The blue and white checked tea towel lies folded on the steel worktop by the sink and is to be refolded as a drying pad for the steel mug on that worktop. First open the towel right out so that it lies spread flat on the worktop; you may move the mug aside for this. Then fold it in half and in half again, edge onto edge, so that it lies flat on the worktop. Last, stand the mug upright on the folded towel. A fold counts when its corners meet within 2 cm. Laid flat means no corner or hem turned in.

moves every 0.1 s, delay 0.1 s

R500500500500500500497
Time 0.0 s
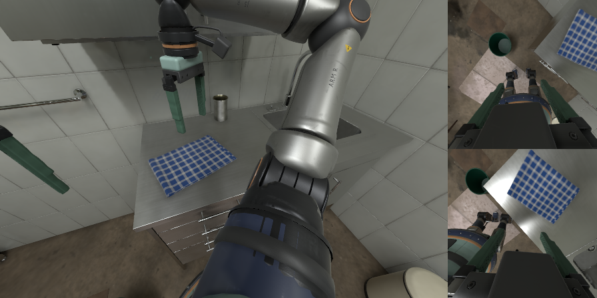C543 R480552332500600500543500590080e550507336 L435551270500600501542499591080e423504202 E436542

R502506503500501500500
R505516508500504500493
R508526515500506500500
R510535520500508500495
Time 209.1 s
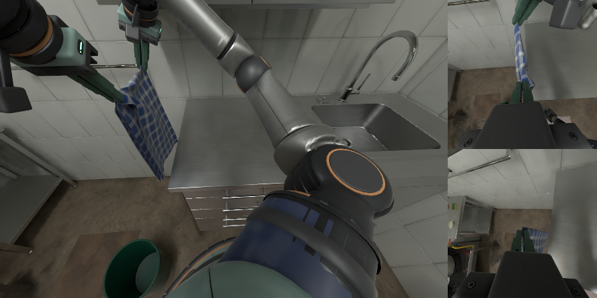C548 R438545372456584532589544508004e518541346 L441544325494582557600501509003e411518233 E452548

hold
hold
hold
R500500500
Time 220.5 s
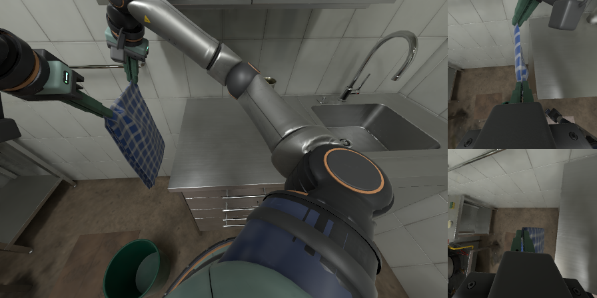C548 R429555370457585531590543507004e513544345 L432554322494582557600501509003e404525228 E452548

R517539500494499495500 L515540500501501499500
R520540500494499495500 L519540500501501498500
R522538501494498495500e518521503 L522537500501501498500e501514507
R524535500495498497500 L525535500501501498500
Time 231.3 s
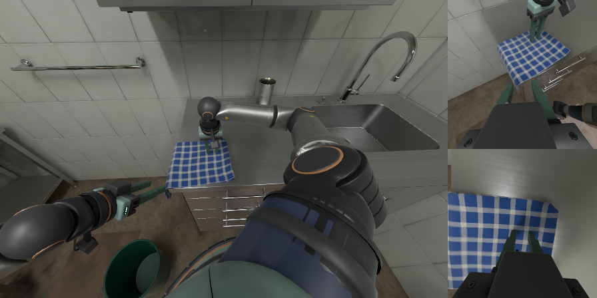C548 R488623356499599514599500512025e559573342 L450604303523570567594501467036e390553209 E452548

L493531499509491497496
L495530500509492497500
L497530501509492498500
L498529503509492499500
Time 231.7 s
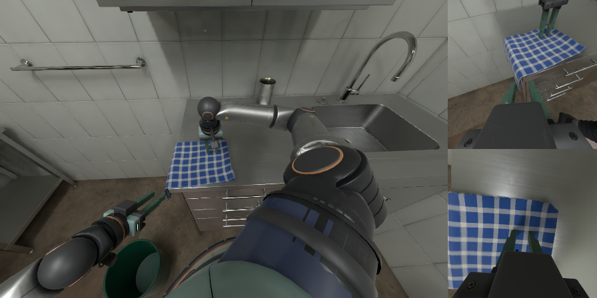C548 R488623356499599514599500512025e559573342 L448618302518560578598500478027e392573201 E452548

L499528504508493499496
L500527505508493499500
L501527505508493499500
L501525504507494499500
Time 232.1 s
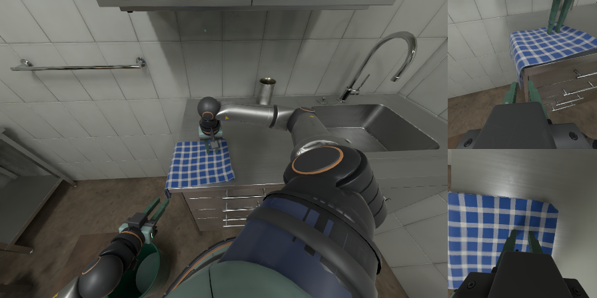C548 R488623356499599514599500512025e559573342 L448630303510549586599500489023e400591194 E452548

L500520504505495500500e520523492
L500511502503497500500e511512497
L501504501
hold
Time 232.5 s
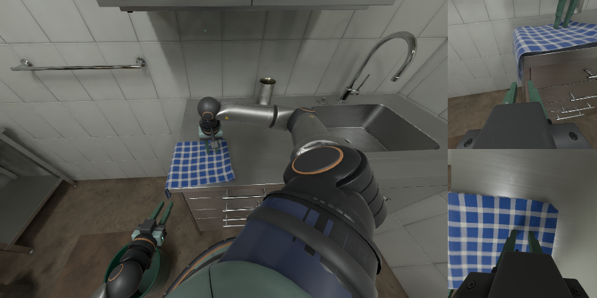C548 R488623356499599514599500512025e559573342 L448639304504542590600500496023e409602191 E452548

hold
hold
L505504503500500500496
L510508506500500500493
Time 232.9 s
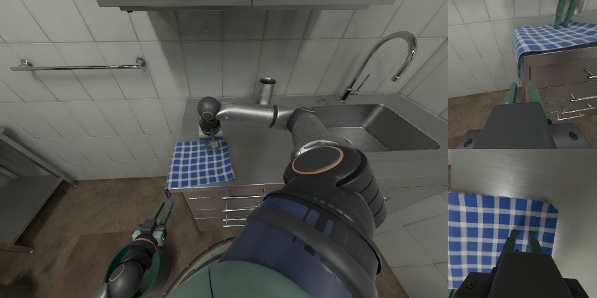C548 R488623356499599514599500512025e559573342 L449639305504542591600500496023e409602191 E452548

L512510508
L511510509
L507506511
L503503513
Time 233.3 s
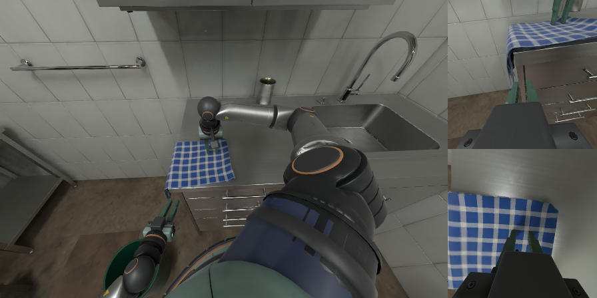C548 R488623356499599514599500512025e559573342 L453643308504542591600500496016e414606194 E452548

L500502513
L498501511
L493500506
L491500502
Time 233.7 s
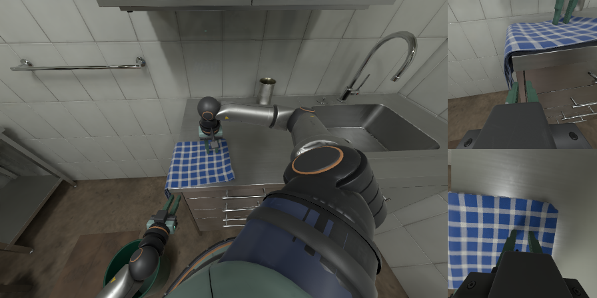C548 R488623356499599514599500512025e559573342 L453644313504542591600500496016e415606199 E452548

L490500500
L491500500
L494500500
L498500500
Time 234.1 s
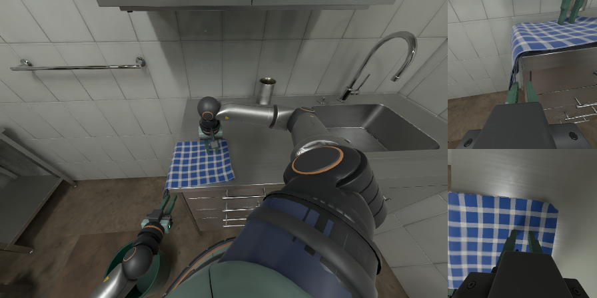C548 R488623356499599514599500512025e559573342 L449644313504542591600500496016e413605198 E452548

hold
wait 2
L496499500500499500504
L493498500
L495495500
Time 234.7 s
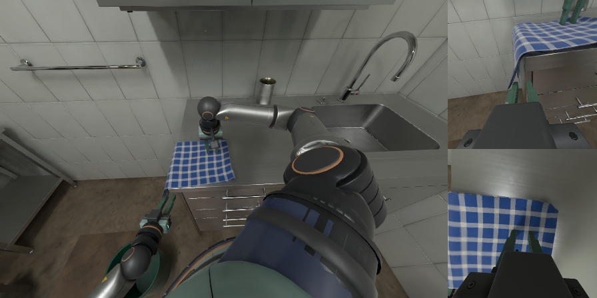C548 R488623356499599514599500512025e559573342 L448643313503542591600500497020e413605198 E452548

L499492501e493492503
L500491501e492492504
L500491500e494494502
L500494500e497497500
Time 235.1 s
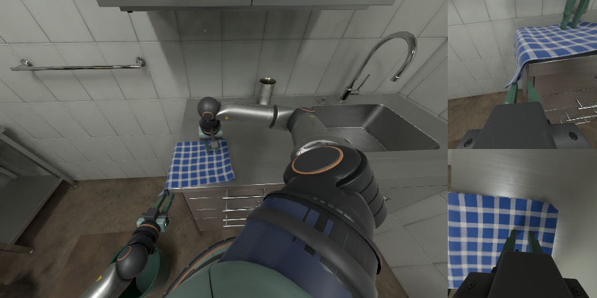C548 R488623356499599514599500512025e559572342 L447640313503542591600500497020e410602199 E452548

Le499499500
hold
hold
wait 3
L501500501500501500491
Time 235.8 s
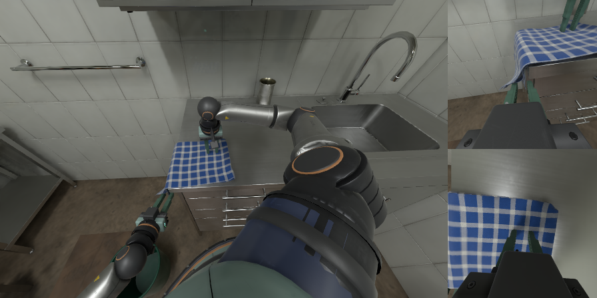C548 R488623356499599514599500512025e559573342 L447639313503542591600500497020e409601199 E452548

L502500501500501500480
L502500501
L502501501
L502501501
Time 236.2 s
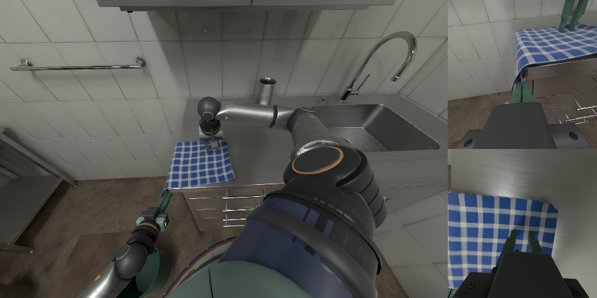C548 R488623356499599514599500512025e559573342 L448639314504542591600500496002e409601199 E452548

hold
L500500500
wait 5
L500502500
L500503500
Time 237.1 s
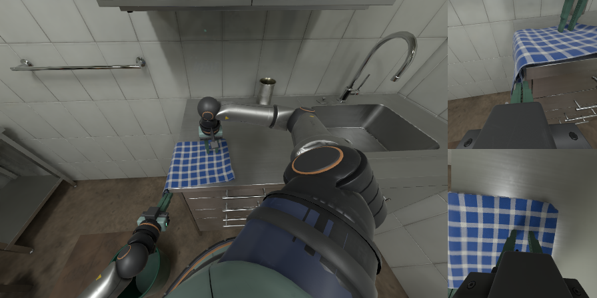C548 R488623356499599514599500512025e559573342 L448639314504542591600500496002e410601200 E452548

L500505500
L500506500
L500507500
L500507500
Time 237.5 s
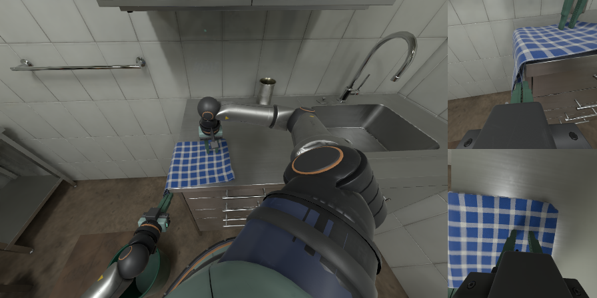C548 R488623356499599514599500512025e559573342 L448641313504542591600500496002e411602199 E452548

L500506499
L500505499
L500504500
hold
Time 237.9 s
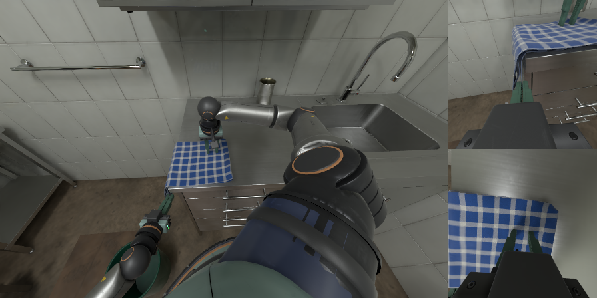C548 R488623356499599514599500512025e559573342 L448643313504542591600500496002e412604198 E452548

hold
hold
hold
hold
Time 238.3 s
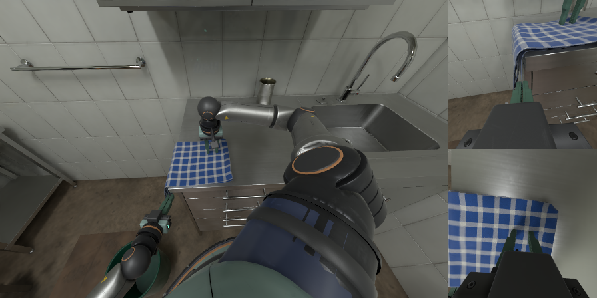C548 R488623356499599514599500512025e559573342 L448644313504542591600500496002e412604198 E452548

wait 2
L499501501
L499503501
L500504501
L500505501
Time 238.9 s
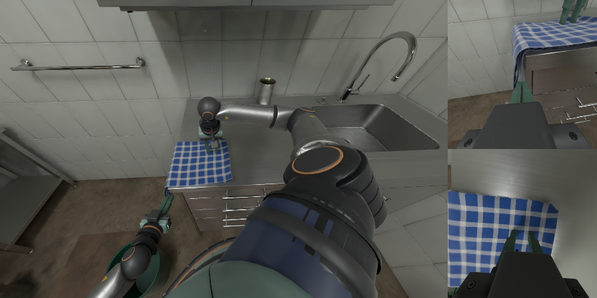C548 R488623356499599514599500512025e559573342 L448644313504542591600500496002e412604198 E452548

L500505501
L500504500
L500503500
hold
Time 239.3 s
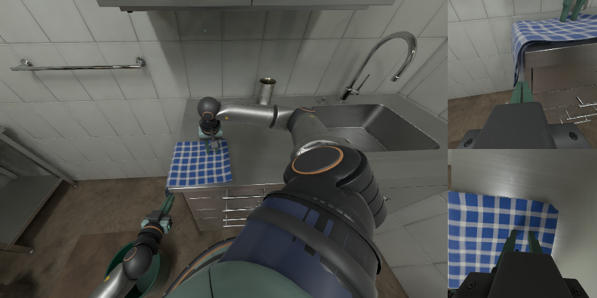C548 R488623356499599514599500512025e559573342 L448646314504542591600500496002e413605198 E452548

hold
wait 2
L500500500500499500510
L501500500500499500511
L502501499
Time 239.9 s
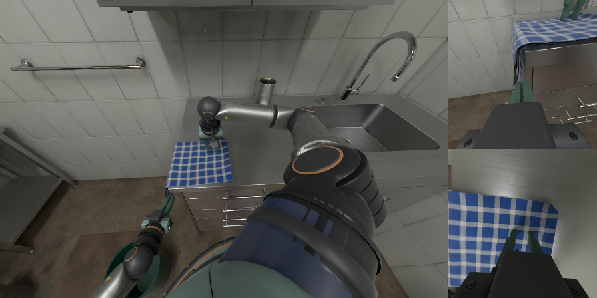C548 R488623356499599514599500512025e559573342 L448646313503542591600500497009e414605198 E452548

L502502498
L502503494
L501503491500500500505
L500501487
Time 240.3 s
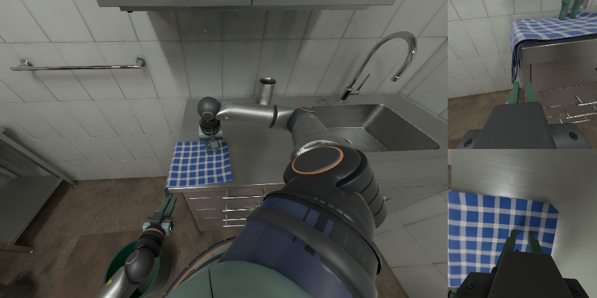C548 R488623356499599514599500512025e559573342 L449647311503542591600500497017e414606197 E452548

L499498485500500500506
L498494484
L499490486
L499491490
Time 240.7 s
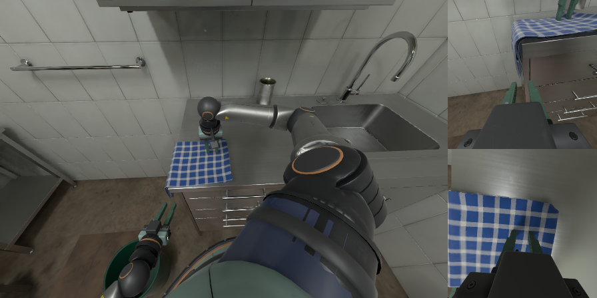C548 R488623356499599514599500512025e559573342 L449645305503542591600500497024e413606191 E452548

L499493494
hold
hold
hold
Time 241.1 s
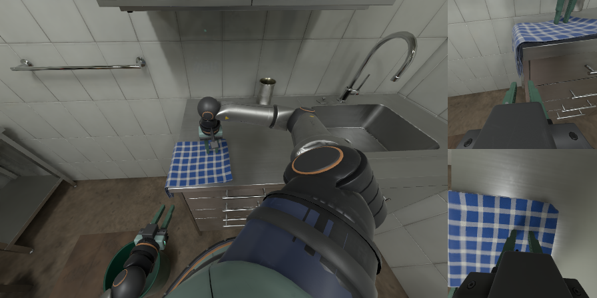C548 R488623356499599514599500512025e559573342 L449643302503542591600500497024e412604188 E452548

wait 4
R501503500
R504503502
R508503503
R513503505
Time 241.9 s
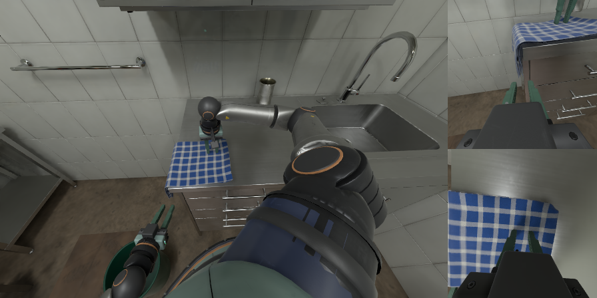C548 R489623356498599514599500512025e560572342 L449643303503542591600500497024e412604188 E452548

R517503506
R519503506
R519503506
R520503507
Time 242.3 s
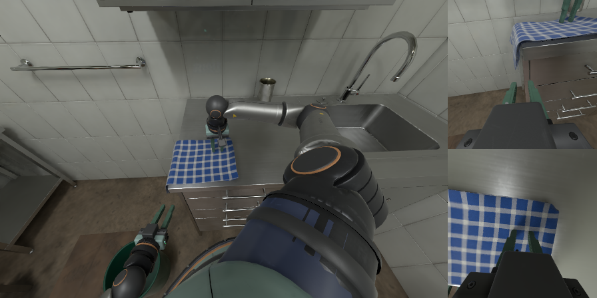C548 R495623359498599514599500512025e566568341 L449643303503542591600500497024e412604188 E452548

R520503507499500500500
R519503507
R519503506
R519503506
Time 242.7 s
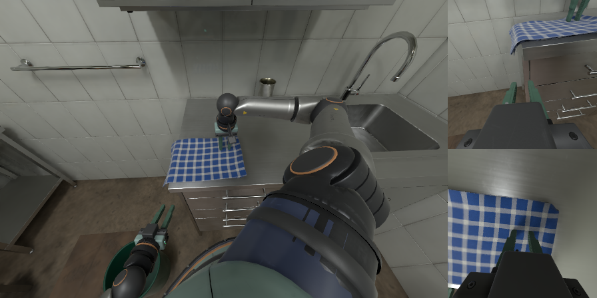C548 R502623362498599514599501512024e574562339 L449643303503542591600500497024e412604188 E452548

R518503506
R519503507
R520503507
R520503507
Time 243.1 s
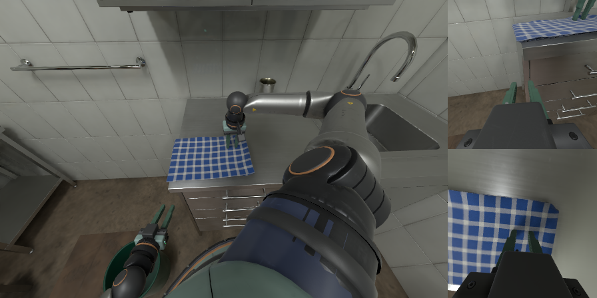C548 R510623364498599514599501512024e579555336 L449643303503542591600500497024e412604188 E452548

R519503506
R519503506
R519503507
R515503505
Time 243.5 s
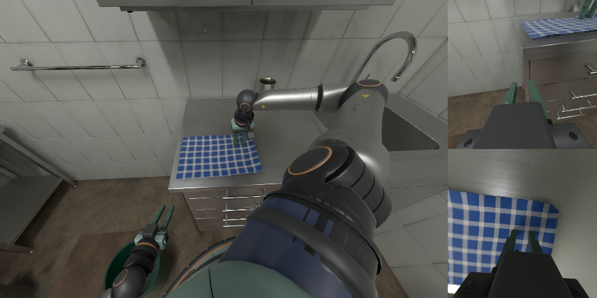C548 R518623367498599514599501512024e584548333 L449643303503542591600500497024e412604188 E452548

R511503504
hold
hold
R502503500
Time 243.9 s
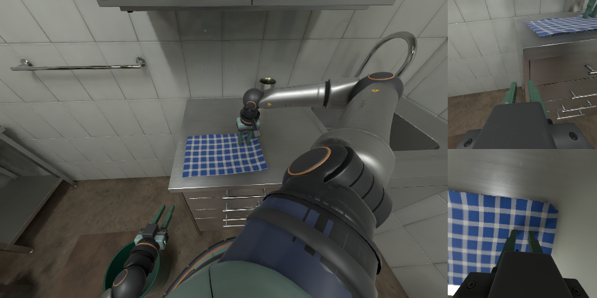C548 R522623369498599514599501512024e586544332 L449643303503542591600500497024e412604188 E452548

hold
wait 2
R502496500 L498485498500505500503
R503489501 L496470495501510500507e472471499
R505484503502498501500 L496463495502512499500e469464499
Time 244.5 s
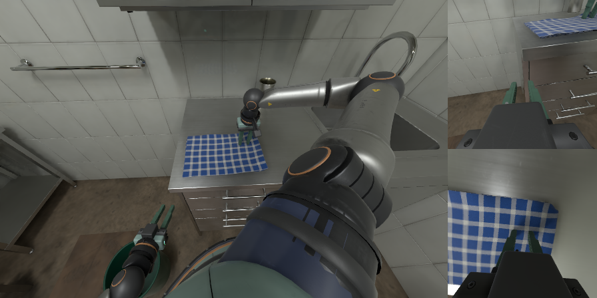C548 R523622369498599514599500512025e586543331 L449640302506542591600500494027e409602188 E452548

R508484504505496502500 L497463497502512499500e473464501
R513490507510493504500 L499473500502509500500e481472503
R517495510515490506503 L499483502502506500505
R520497511517488507500 L500489502501505500500
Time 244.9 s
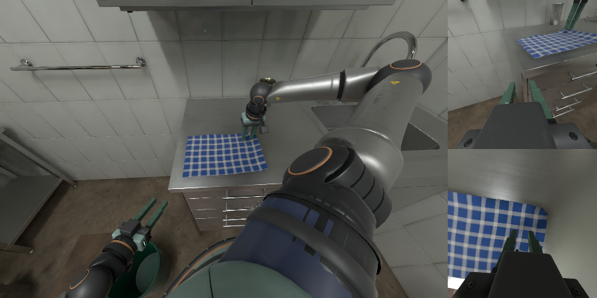C548 R527616371494597521598502518025e590535326 L447626301520539590598500478031e398588188 E452548

R520498511517488508500 L499489503500504500500
R520498512517488508500 L499489504501504500500
R520498512517488507500 L500489504501505499505
R519498512517488507500 L500489504501505499500
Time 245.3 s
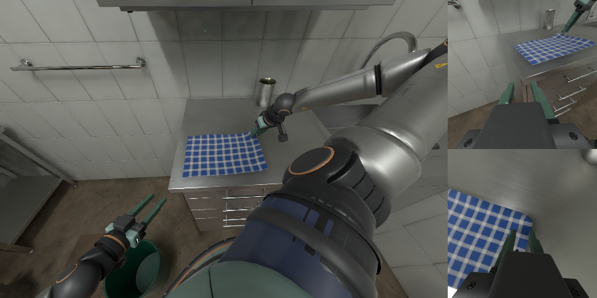C548 R536615376478587543593505537028e594522314 L447620302526538589596500472036e395582190 E452548

R520498512517488508503 L501489504501504500500
R520498512516488507500 L501489504500504500500
R519499511515488506500 L501489504500504500503
R514500508512491505500 L500492503501504500500
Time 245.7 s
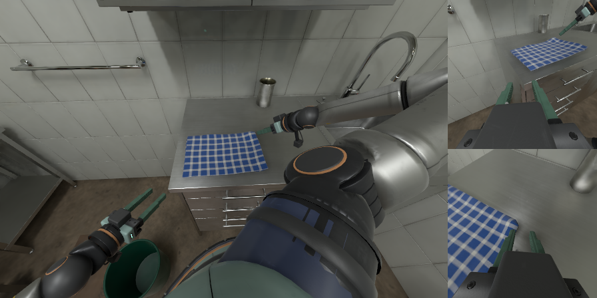C548 R545614381460571558584503554031e601525304 L447616304532537587594499465041e392576193 E452548

R509500505508494504500 L500495502
R504500502504497501500 L500498501500501500500
hold
hold
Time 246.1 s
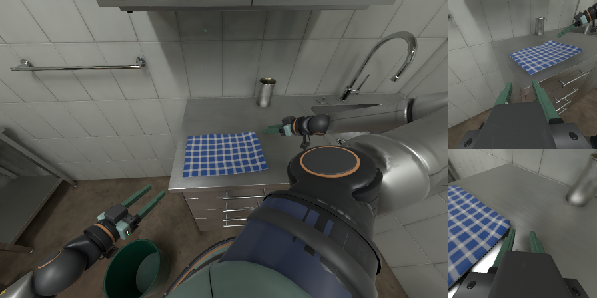C548 R549614384450561562578500563031e605532299 L447613305536536586592500462044e391572194 E452548

hold
R492498500497505499494
R484497500495510497487
R479498499493513496500e502514504
